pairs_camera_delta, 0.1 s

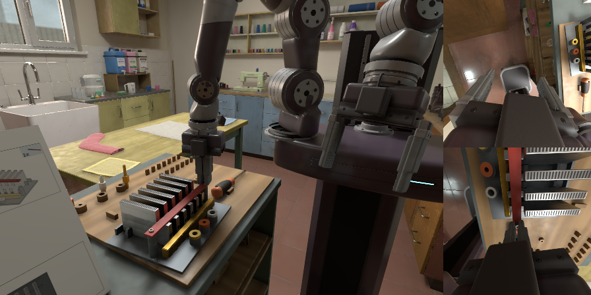R -43 78 620, -1 94 33, -97 -9 24, 8. L 206 34 364, -23 96 13, -64 -25 73, 94. Base. Camera 365, 1 -94 -33

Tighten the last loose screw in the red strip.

R: position x=-1 y=+0 z=-1 rotation rx=-0.6 ry=+26.9 rz=+9.5 grip=-8 | L: position x=+0 y=+0 z=+0 rotation rx=+0.0 ry=+0.0 rz=+0.0 | base forward=+0 left=+0 turn_left=+0.0
